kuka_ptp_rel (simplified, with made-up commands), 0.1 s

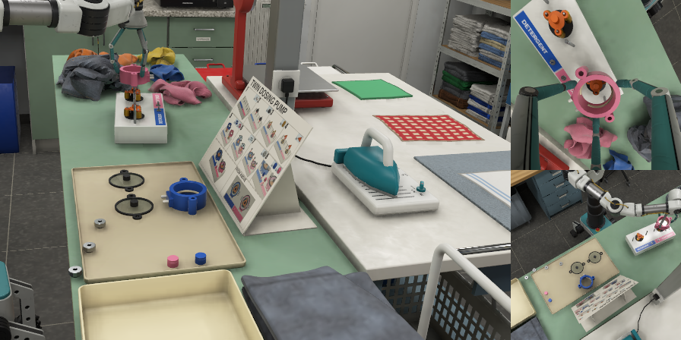R joints 84 -3 -73 49 -107 99 124, 611 140 165, 0 0 -100, -27 96 0, 88, tips 0 -48 199, 44 26 199, -45 26 200. Torso joints 414. Base. Camera 61 -1924 752, 41 82 -40, 91 -42 7

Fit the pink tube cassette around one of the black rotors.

PTP_REL {A1 -0.13, A2 0.08, A3 -0.06, A4 0.07, A5 -0.04, A6 -0.11, A7 -0.02}
GRIP(73.6)
